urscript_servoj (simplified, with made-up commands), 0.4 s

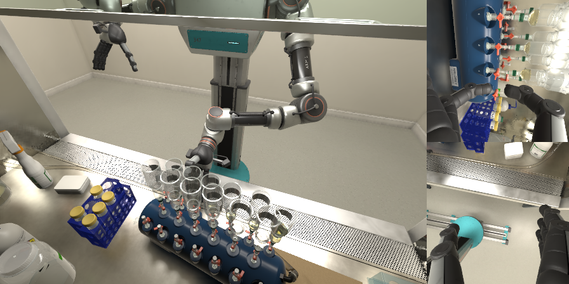R joints -18 78 32 143 -99 89 -59, 348 -350 341, 36 8 -93, 27 -96 2, 126, tips 0 -75 145, 23 74 147, 0 74 147, -23 74 147. L joints 32 25 -66 102 143 66 79, 643 96 128, 98 1 -20, 20 -4 98, 18, tips 0 19 129, 23 -103 129, 0 -17 131, -23 -102 129. Torso joints 800. Base. Camera 949 293 592, -72 -27 -63, -35 94 0
right: servoj([-0.3117, 1.3622, 0.5544, 2.4949, -1.7192, 1.5585, -1.0325])
right: rq_move(0)
right: set_thumb([0.000, -0.075, 0.145])
right: set_index([0.023, 0.074, 0.147])
right: set_middle([0.000, 0.074, 0.147])
right: set_ring([-0.023, 0.074, 0.147])
left: servoj([0.5568, 0.4374, -1.1572, 1.7783, 2.4939, 1.1455, 1.3874])
left: rq_move(219)
left: set_thumb([0.000, 0.019, 0.129])
left: set_index([0.023, -0.103, 0.129])
left: set_middle([0.000, -0.017, 0.131])
left: set_ring([-0.023, -0.102, 0.129])
set_torso([0.800])
set_base([0.000, 0.000, 0.0000])

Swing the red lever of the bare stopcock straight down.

right: servoj([-0.3124, 1.3598, 0.5556, 2.4942, -1.7194, 1.5597, -1.0347])
left: servoj([0.5611, 0.3404, -1.1518, 1.7096, 2.4698, 1.1622, 1.3640])
set_base([0.000, 0.000, -0.0001])
